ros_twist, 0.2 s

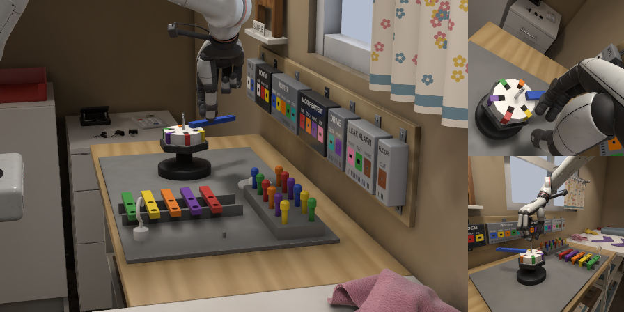R 621 -19 173, -2 2 -100, 14 99 1, 23, tips 21 44 177, 34 88 178, 9 89 178, -14 57 93, -31 56 84. Base. Camera 243 -1760 583, 23 93 -28, 97 -24 0

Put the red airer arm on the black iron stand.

twist: {linear: {x: -0.026, y: -0.115, z: -0.014}, angular: {x: -0.03, y: -0.02, z: -0.72}}
gripper: {position: 0.023}
thumb: {thumb_x: 0.000, thumb_y: 0.000, thumb_z: 0.000}
index: {index_x: 0.000, index_y: 0.000, index_z: 0.000}
middle: {middle_x: 0.000, middle_y: 0.000, middle_z: 0.000}
ring: {ring_x: 0.000, ring_y: 0.000, ring_z: 0.000}
little: {little_x: 0.000, little_y: 0.000, little_z: 0.000}
cmd_vel: {linear: {x: 0.000, y: 0.000}, angular: {z: 0.00}}
